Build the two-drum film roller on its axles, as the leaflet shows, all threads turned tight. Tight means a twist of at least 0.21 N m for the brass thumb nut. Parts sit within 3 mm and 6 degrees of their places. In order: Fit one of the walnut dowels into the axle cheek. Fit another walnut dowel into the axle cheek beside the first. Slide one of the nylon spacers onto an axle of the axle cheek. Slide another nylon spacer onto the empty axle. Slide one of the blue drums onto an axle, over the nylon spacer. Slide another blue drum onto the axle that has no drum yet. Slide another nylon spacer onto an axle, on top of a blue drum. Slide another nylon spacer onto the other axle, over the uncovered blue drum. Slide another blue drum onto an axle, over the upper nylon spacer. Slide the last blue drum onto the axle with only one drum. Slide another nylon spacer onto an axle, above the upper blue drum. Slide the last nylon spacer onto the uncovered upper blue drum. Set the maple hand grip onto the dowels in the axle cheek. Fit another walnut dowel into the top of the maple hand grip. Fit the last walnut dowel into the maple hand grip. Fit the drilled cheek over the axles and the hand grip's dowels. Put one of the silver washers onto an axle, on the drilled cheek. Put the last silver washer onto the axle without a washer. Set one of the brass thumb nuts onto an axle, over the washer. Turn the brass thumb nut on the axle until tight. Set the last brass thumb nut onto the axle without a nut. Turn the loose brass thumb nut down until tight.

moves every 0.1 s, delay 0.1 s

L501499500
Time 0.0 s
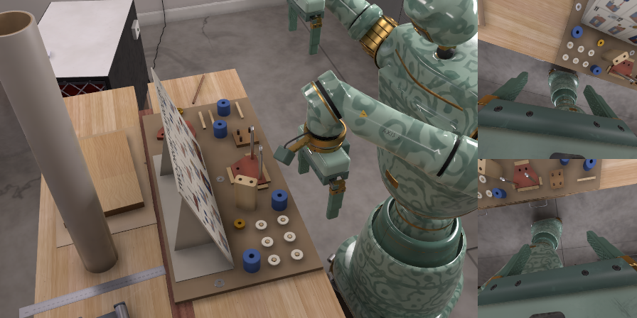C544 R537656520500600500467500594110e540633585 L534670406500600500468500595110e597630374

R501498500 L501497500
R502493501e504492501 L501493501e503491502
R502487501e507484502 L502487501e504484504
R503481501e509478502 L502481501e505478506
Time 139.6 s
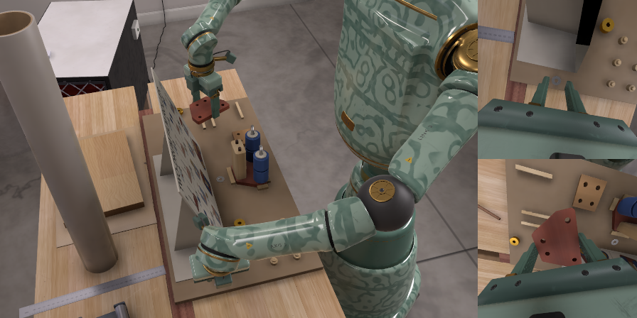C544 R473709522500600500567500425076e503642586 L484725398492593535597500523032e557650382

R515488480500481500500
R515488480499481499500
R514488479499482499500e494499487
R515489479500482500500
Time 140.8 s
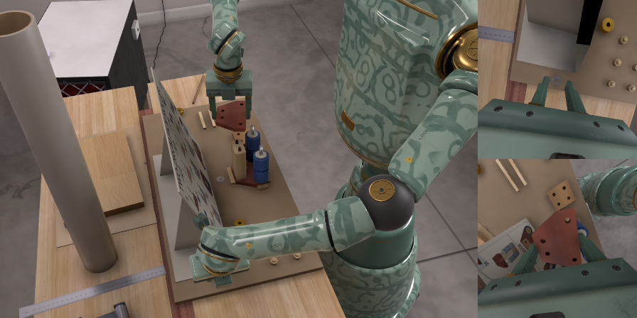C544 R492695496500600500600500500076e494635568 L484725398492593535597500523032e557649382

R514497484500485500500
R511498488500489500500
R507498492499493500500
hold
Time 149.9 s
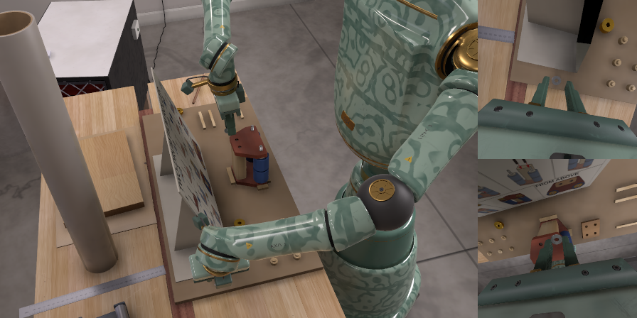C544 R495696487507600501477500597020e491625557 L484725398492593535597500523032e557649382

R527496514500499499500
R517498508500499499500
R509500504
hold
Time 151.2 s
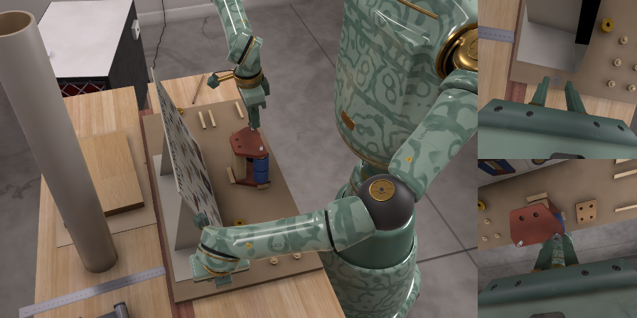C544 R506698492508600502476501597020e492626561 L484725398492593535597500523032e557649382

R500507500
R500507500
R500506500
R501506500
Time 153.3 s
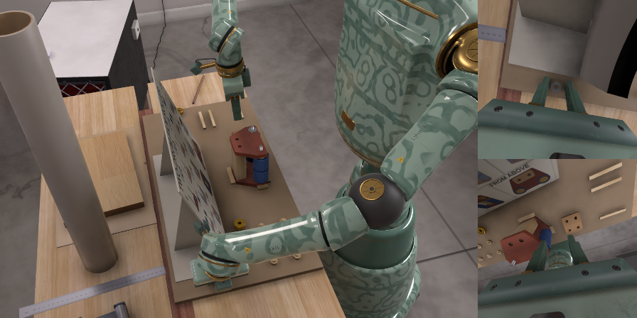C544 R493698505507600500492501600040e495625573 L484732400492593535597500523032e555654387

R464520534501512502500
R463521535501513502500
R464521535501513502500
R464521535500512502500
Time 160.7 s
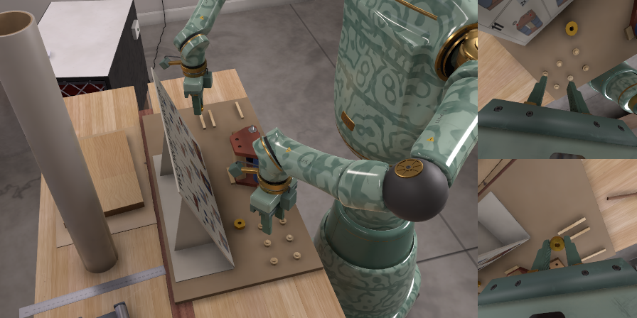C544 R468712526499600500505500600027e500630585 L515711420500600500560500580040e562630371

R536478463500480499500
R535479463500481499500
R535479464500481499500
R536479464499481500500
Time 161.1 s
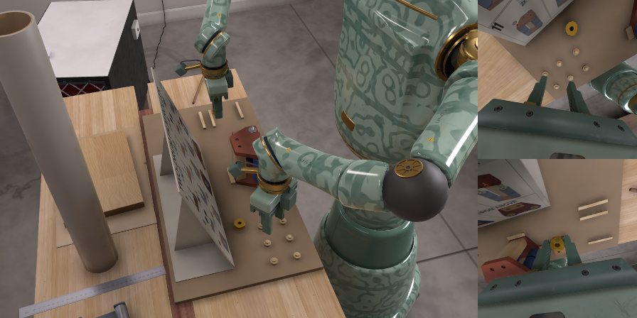C544 R483703510499600500477500597027e496626578 L515711420500600500560500580040e562630371

R535480465499482500500
R532483467500483499500
R526488473500486499500
R518492482500490500500
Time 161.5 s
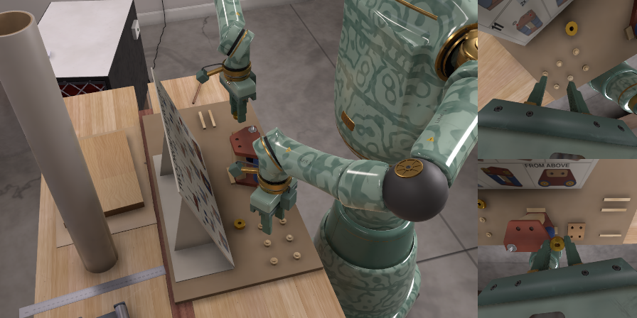C544 R497696496499600500452500588027e492622565 L515711420500600500560500580040e562630371

R511496491500495500500
R505498497
hold
hold
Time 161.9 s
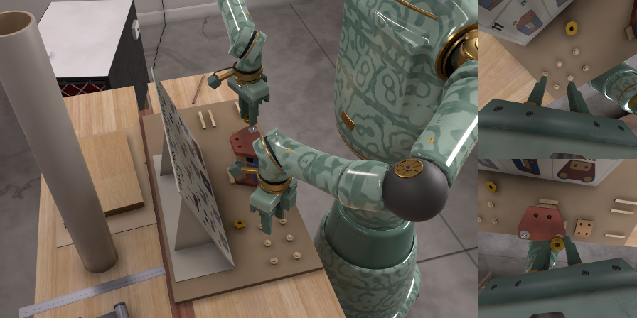C544 R502693490500600500444500583027e491621559 L515711420500600500560500580040e562630371

R504505503499500500500
R508510506499500501500
R506510506
R503507503
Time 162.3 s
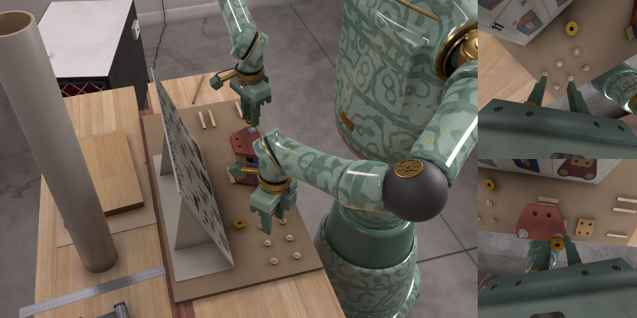C544 R504696491499600499444500583027e492622561 L515711420500600500560500580040e562630371

R501506500
R500507500
R500507500
R500507501
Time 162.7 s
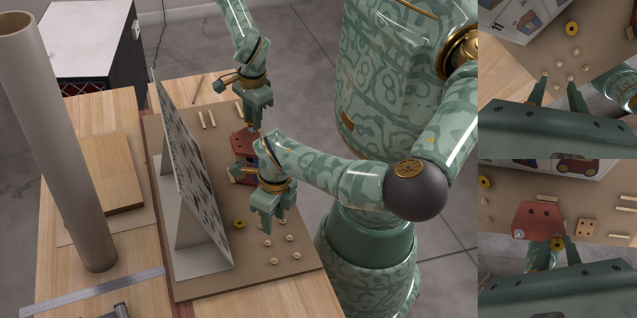C544 R504699492499600499444500583027e492624561 L515711420500600500560500580040e562630371

hold
R501501500
hold
hold
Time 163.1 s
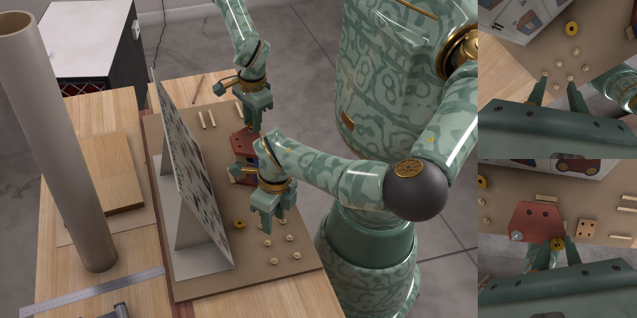C544 R504701492499600499444500583027e492625560 L515711420500600500560500580040e562630371

R500500500500523500500
R500500500500546500500
R500500500500556500500e502518505
R501500500500557501500
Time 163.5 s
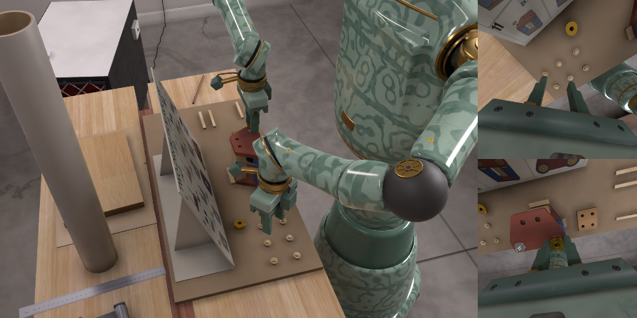C544 R504701492499600500483500599027e492627561 L515711420500600500560500580040e562630371

R501500500500557501500
R501500500500558500500
R500500500500557500500
R501500500500557500500
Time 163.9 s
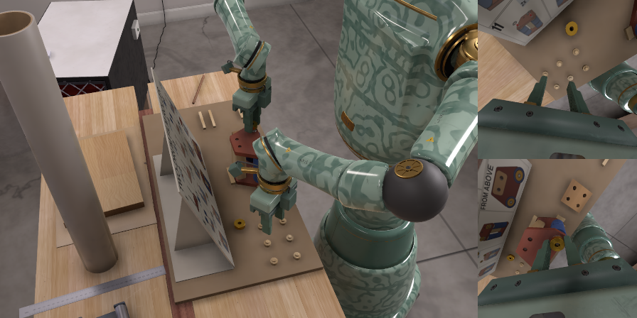C544 R504701492499600501570500572027e493636562 L515711420500600500560500580040e562630371

R501500499500557500500e505521501
R501500499500557500500
R501500500500557500500
R501501500500556500500
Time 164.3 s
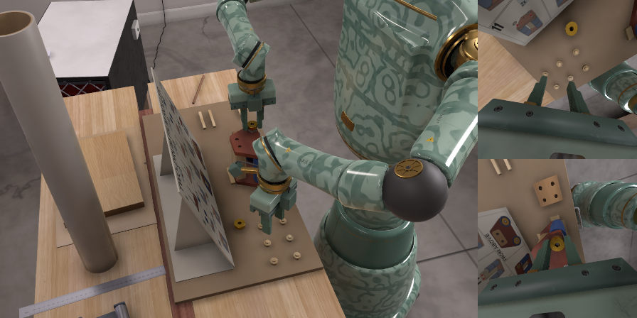C544 R504701492500600501600500497027e495644563 L515711420500600500560500580040e562630371

R501500500500557500500
R501500500500557500500e505512501
R501500500500557500500e503506500
R501500500500556500500e501501500
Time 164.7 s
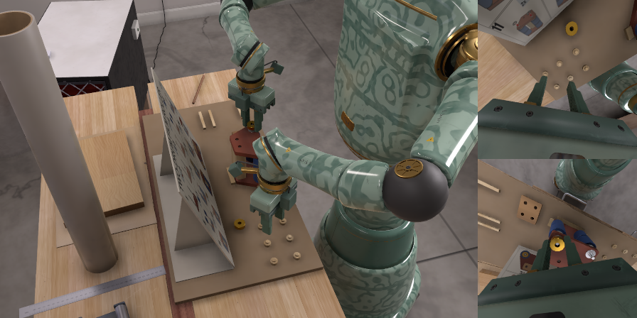C544 R504701492501600501564500423027e497649564 L515711420500600500560500580040e562630371

R501500500500557500500e501502501
R501500500500553499500e501502501
R501500500500534499500
hold
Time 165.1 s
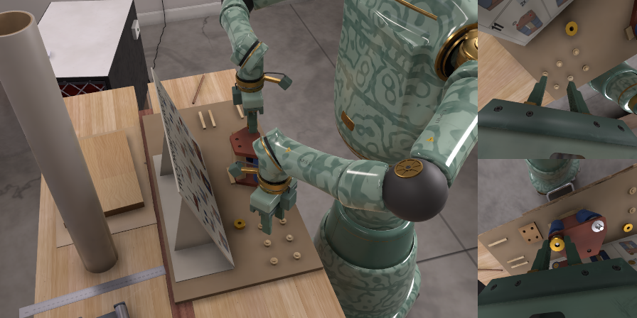C544 R504701492502600500500500400027e498650565 L515711420500600500560500580040e562630371

R501500500500502500500
hold
hold
R501500500500500500510
R501500500500500500509
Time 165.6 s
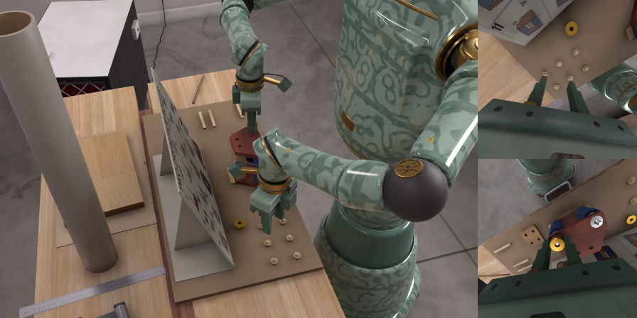C544 R504701492501600500498500400028e498650565 L515711420500600500560500580040e562630371

hold
R500500500
R500500500500496500500
R500500500500478500500
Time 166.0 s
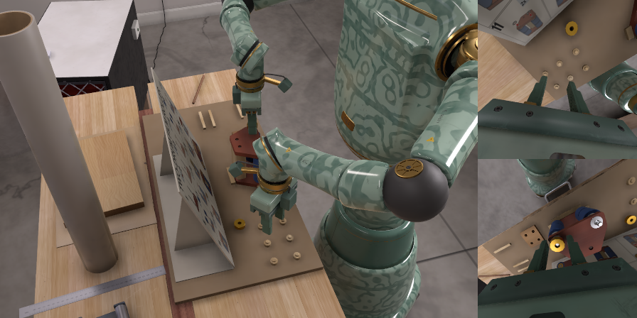C544 R504701492502600500498500400036e498650565 L515711420500600500560500580040e562630371

R500499500500458500500
R500499500500448500500
R500499500500446500500
R501499500500446500500
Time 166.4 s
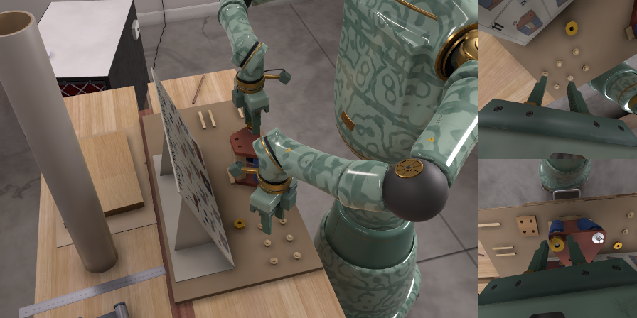C544 R504701492501600501556500417036e495643563 L515711420500600500560500580040e562630371

R501499500499446500500
R501499500499447500500
R500499500499446500500
R500499500500446499500
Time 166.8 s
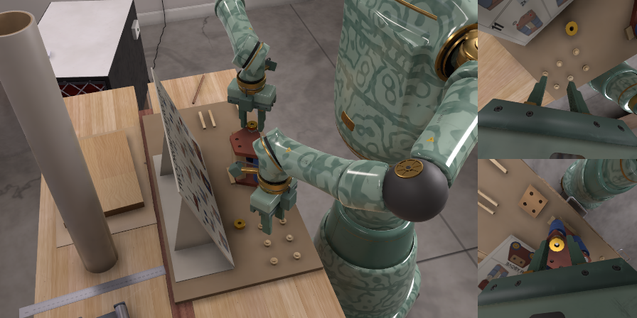C544 R504701492500600501596500472036e493637562 L515711420500600500560500580040e562630371

R500499500500447499500
R501499500500446500500
R501499501499446500500
R500499501499446500500
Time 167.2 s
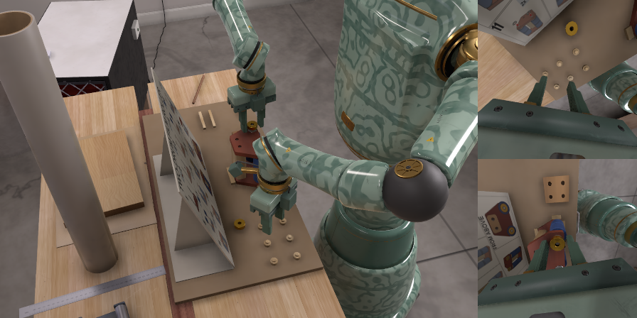C544 R505701492499600501582500557036e492628561 L515711420500600500560500580040e562630371

R500499501500446499500
R501499500500446499500
R501499500500446500500
R500499500499446500500e500490496
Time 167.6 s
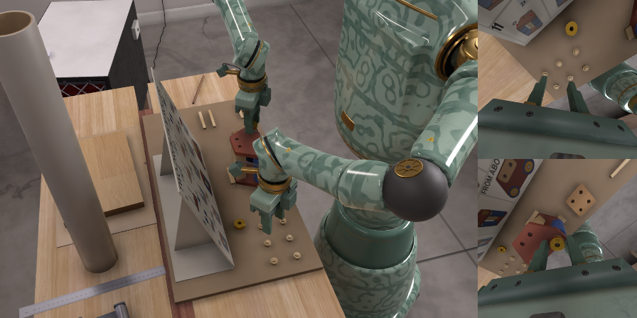C544 R504701492500600500526500596036e491623560 L515711420500600500560500580040e562630371

R500498500500446499500
R500499500500446499500
R500499500500450500500
R501499500500468500500
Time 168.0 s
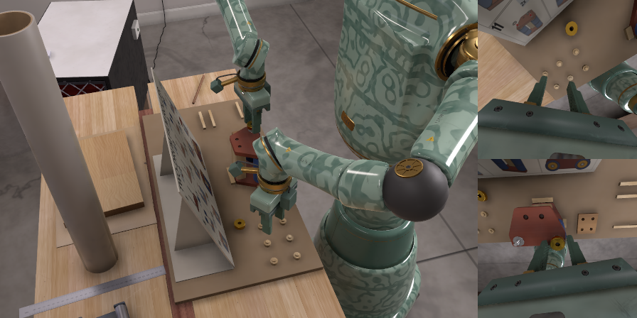C544 R504700492500600500450500586036e491618558 L515711420500600500560500580040e562630371

hold
hold
R500500500500500500464
hold
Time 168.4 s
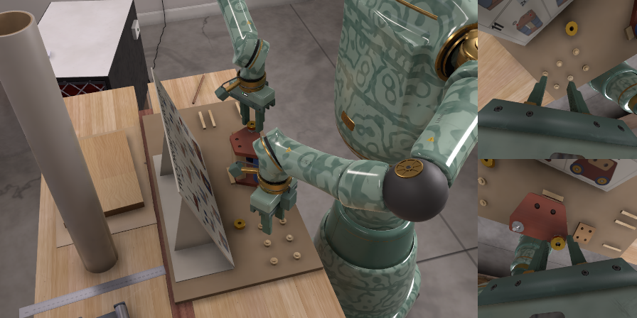C544 R505700492500600500427500569036e491616557 L515711420500600500560500580040e562630371

hold
hold
R500500500500504500500
R500500500500522500500
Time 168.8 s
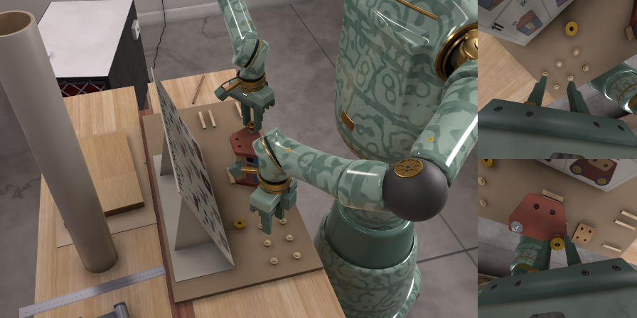C544 R504700492500600500427500569026e491616557 L515711420500600500560500580040e562630371

R501500500500542501500
R501500500500553501500
R500500500500554500500
R500500500500554500500
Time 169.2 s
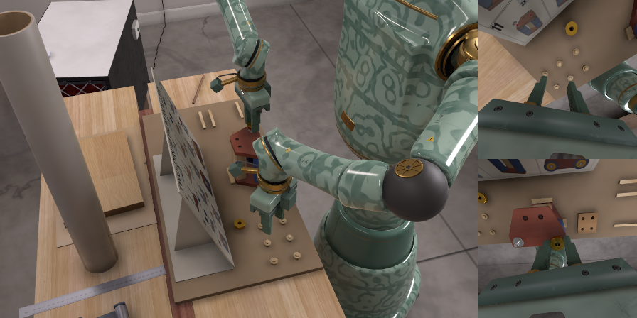C544 R504700492500600500480500598026e491621559 L515711420500600500560500580040e562630371

R501500500500554500500
R501500500501554500500
R501500500501554500500
R501500500500554500500
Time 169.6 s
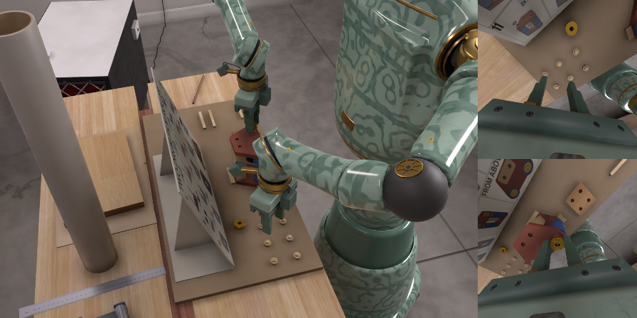C544 R504700492499600500547500588026e492625560 L515711420500600500560500580040e562630371

R501500500500554500500
R501500500500554500500
R501500500500553500500e503518505
R501500500500554500500
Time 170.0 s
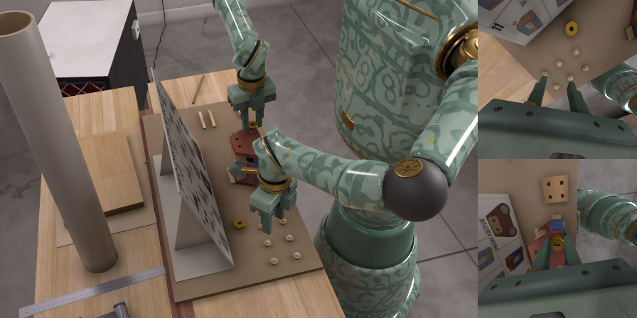C544 R504700492499600500598501519026e493633563 L515711420500600500560500580040e562630371

R501500500500554500500
R501500500500555500500
R501500500501554500500
R501500500501554500500
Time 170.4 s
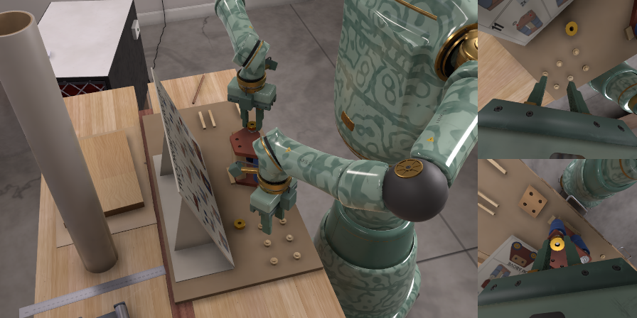C544 R504701492500600500587500452026e494639563 L515711420500600500560500580040e562630371

R501500500500554500500
R501500500500554500500
R501500500500550500500
R501500500500532500500
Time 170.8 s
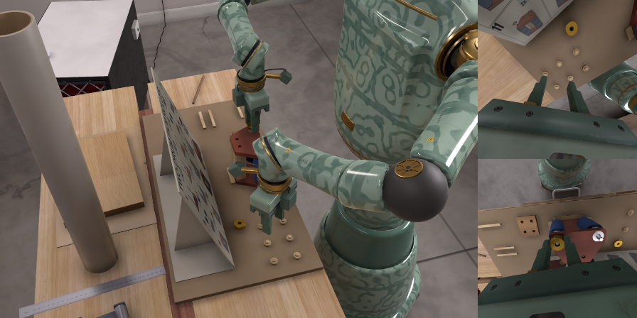C544 R504701492500600500527500404026e496645564 L515711420500600500560500580040e562630371

R501500500500513500500
hold
hold
R501500500500499500510
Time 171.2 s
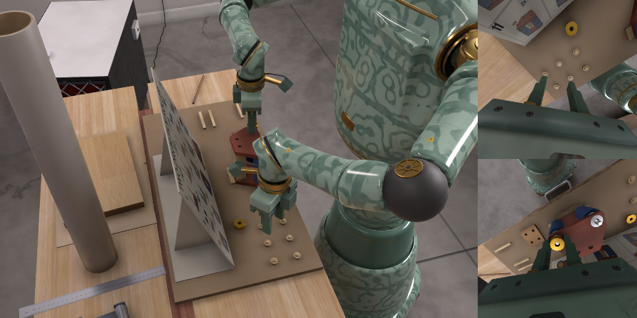C544 R504701492500600500498500400026e497648564 L515711420500600500560500580040e562630371

hold
hold
hold
R500500500500496500500e501502499
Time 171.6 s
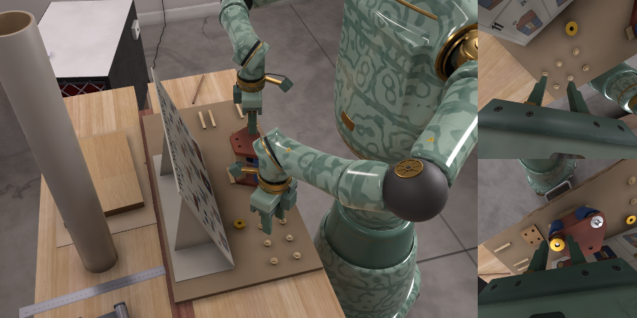C544 R505701492500600500499500400036e497648564 L515711420500600500560500580040e562630371

R500499500500477500500e499496499
R500499500500456500500
R500499500500445500500
R500500500500444500500
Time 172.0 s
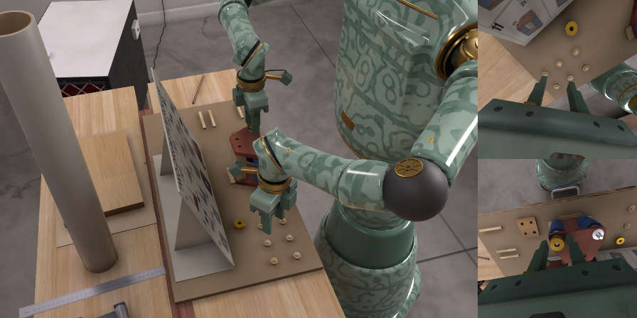C544 R504701492500600500540500408036e496646564 L515711420500600500560500580040e562630372

R500500500500443500500
R500499501499443500500
R501499500499442499500
R501499500500443499500
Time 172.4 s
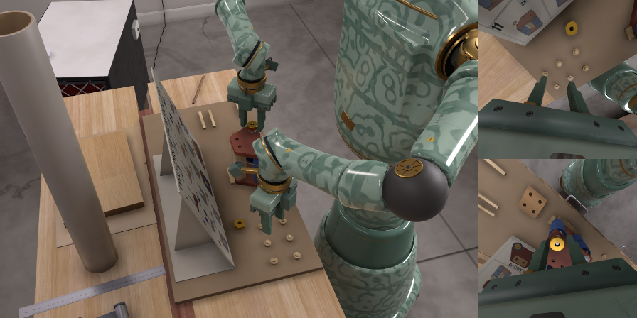C544 R504701492499600500595501469036e494638563 L515711420500600500560500580040e562630372

R500499500500443500500
R500499500499443500500
R501499500500443500500
R501499500500443500500
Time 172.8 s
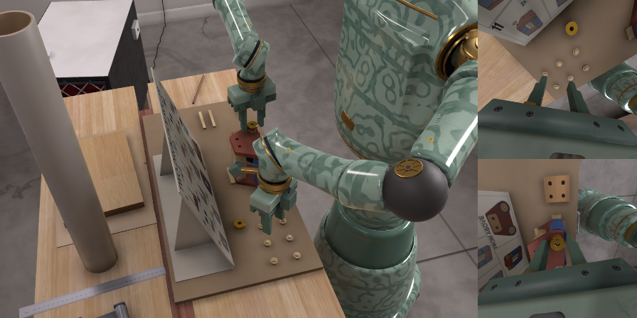C544 R504701492499600500587501549036e492630562 L515711420500600500560500580040e562630372

R500500500500443499500
R500500500500444499500
R500499500499443500500e499487498
R500499500499442500500
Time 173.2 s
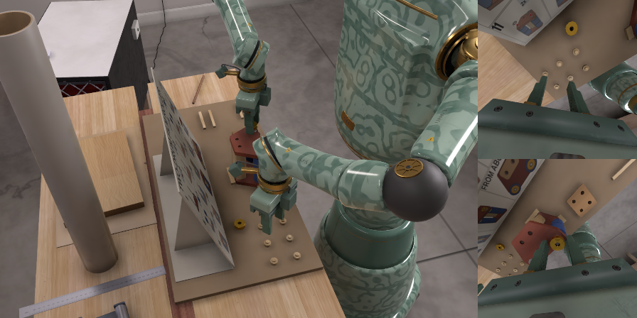C544 R504701492500600500521500598036e491624560 L515711420500600500560500580040e562630372

R501499501500443500500
R500499500500444500500
R500499500500443500500
R500500500500447500500
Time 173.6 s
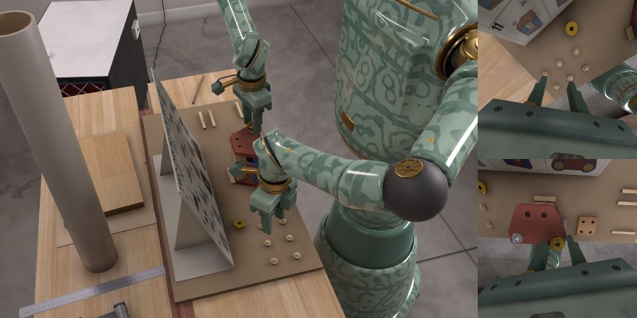C544 R504701492500600499442500582036e491618558 L515711420500600500560500580040e562630371

R501500500500465500500
hold
hold
R500499500500500500464
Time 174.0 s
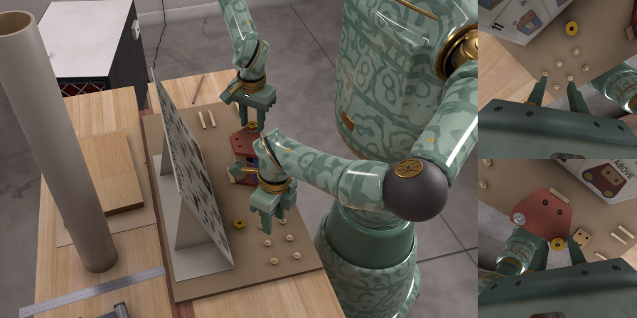C544 R504701492500600500414500551036e491614556 L515711420500600500560500580040e562630371

hold
hold
hold
R501499500500504500500
